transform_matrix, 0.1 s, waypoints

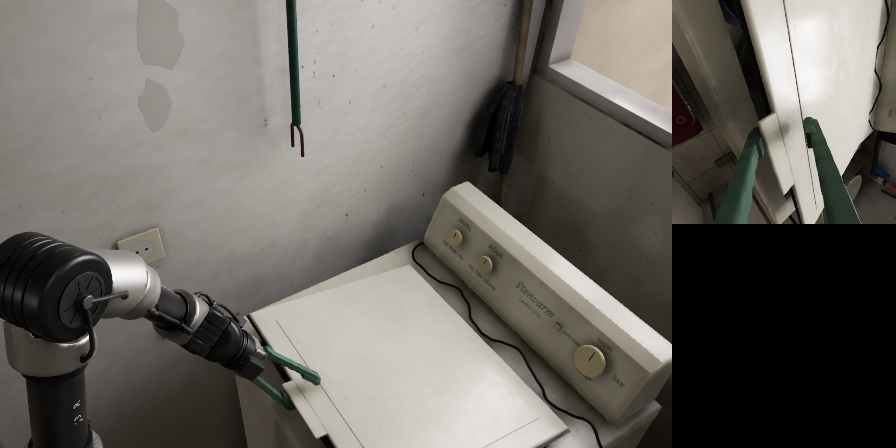R 445 110 1126, 55 -24 -80, 83 0 56, 50. Camera 158 -487 2118, 39 64 -66, 86 -52 0
matrix: 0.132 0.825 0.549 0.445 0.971 0.005 -0.240 0.110 -0.200 0.565 -0.801 1.126; gripper: 0.050

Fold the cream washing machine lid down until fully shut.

matrix: 0.140 0.834 0.534 0.442 0.969 -0.004 -0.248 0.109 -0.205 0.552 -0.808 1.099; gripper: 0.049
